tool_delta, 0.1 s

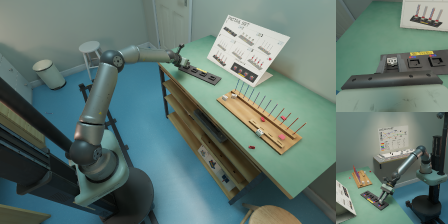R 81 643 969, 52 61 60, 75 0 -66, 26. Base. Camera 697, -6 77 64, 100 8 0

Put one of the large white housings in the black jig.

R499501502499500499474
